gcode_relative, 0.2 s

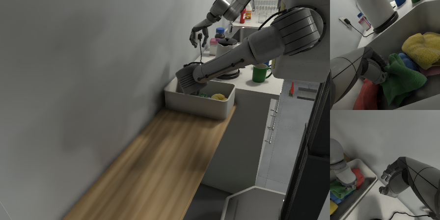R 530 -370 333, 0 1 -100, 98 17 0, 25, tips 15 30 134, 25 71 135, 7 71 135, -11 71 131. L 517 -249 53, 0 -9 -100, 0 100 -9, 5, tips 18 -44 133, 25 -65 135, 7 -65 135, -11 -61 131. Camera 139 1014 818, 35 -77 -54, -92 -38 -6

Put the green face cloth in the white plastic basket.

T1 G91 G1 X0.0 Y0.0 Z0.0 A0.0 B0.0 C0.0 S24.6
T2 G91 G1 X0.0 Y0.2 Z5.1 A0.7 B0.1 C0.0 S0.0
